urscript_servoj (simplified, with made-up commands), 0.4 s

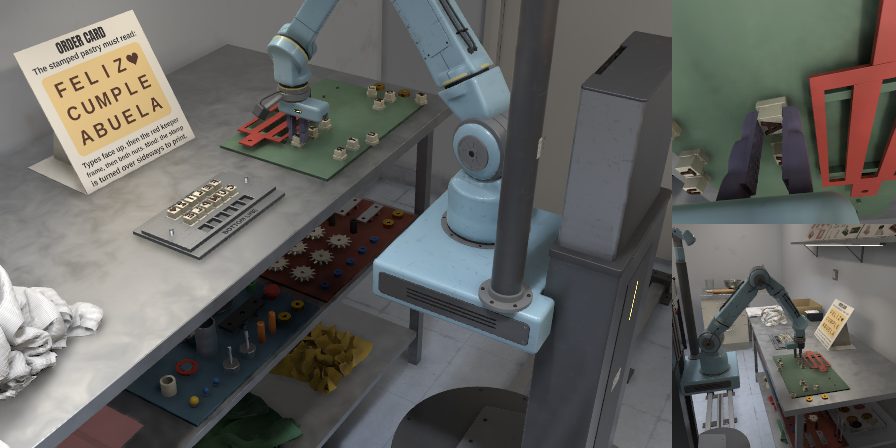R joints 13 35 10 113 -20 38 83, 529 -45 885, 1 0 -100, 100 1 1, 17. Torso joints 502. Base. Camera -457 1304 1739, 46 -70 -55, -84 -54 -1
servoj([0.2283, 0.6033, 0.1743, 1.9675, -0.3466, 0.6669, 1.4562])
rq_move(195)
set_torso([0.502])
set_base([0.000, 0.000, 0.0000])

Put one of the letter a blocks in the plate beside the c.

servoj([0.2111, 0.5350, 0.1835, 1.9587, -0.3452, 0.7556, 1.4346])
rq_move(220)
